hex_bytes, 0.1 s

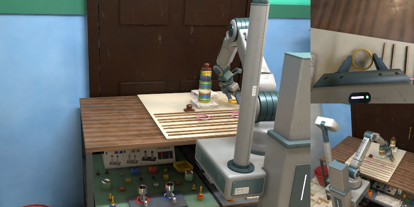R 456 554 1805, 44 86 25, 48 0 -88, 64. Base. Camera 599, 1 31 95, 100 -3 0

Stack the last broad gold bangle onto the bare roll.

82B7C26E580080080077B800800800
